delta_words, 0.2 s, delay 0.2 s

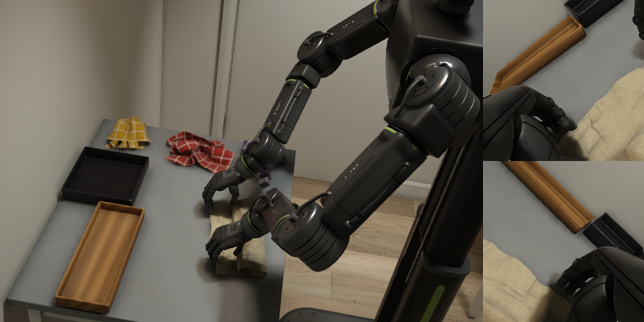R 60 1078 1134, -3 100 -9, -100 -3 -7, 36, tips 12 15 105, 18 64 105, 3 63 105, -11 64 102, -23 66 91. L 77 1079 978, 1 100 7, 100 -1 4, 35, tips 13 -16 104, 18 -63 105, 3 -63 105, -11 -64 102, -23 -65 92. Base. Camera 1111, 7 63 77, 99 -11 0

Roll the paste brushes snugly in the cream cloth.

R right 3 down 11 near 8 tipaway 2 ccw 2 close 1t500500500i500500500m500500500r500501500l500500500 L right 6 down 9 near 16 tipnear 1 ccw 4 tipleft 2 open 1t500500500i500500499m500500500r500500500l500500500
